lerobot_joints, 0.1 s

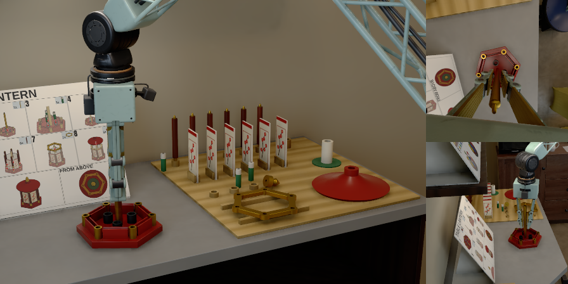R joints -30 40 87 -1 52 136, 781 424 106, 3 0 -100, -96 27 -2, 24. Torso joints 13. Camera -580 852 675, 86 -41 -31, -44 -90 0
{"j1.pos": -29.7, "j2.pos": 39.9, "j3.pos": 86.9, "j4.pos": -0.9, "j5.pos": 51.8, "j6.pos": 135.9, "grip.pos": 13, "t1.pos": 13.2}

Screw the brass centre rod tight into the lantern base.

{"j1.pos": -29.8, "j2.pos": 40.0, "j3.pos": 86.8, "j4.pos": -1.0, "j5.pos": 52.1, "j6.pos": 114.6, "grip.pos": 14, "t1.pos": 13.2}
